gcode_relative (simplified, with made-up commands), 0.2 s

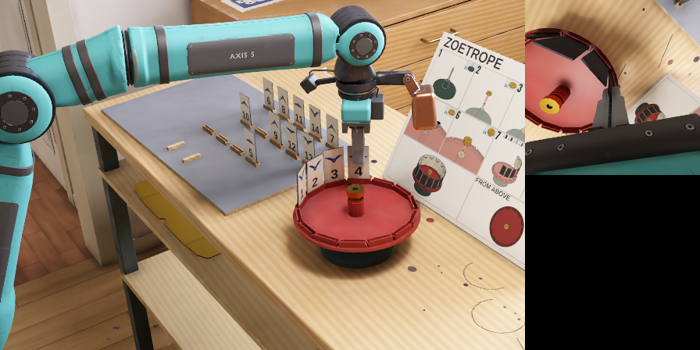R 800 -132 125, 0 0 -100, 52 86 0, 1. Camera 178 -1332 888, 30 81 -51, 92 -39 -8

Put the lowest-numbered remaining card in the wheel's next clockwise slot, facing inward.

G91 G1 X-13.8 Y6.4 Z-0.3 A0.3 B0.2 C8.8 S0.3
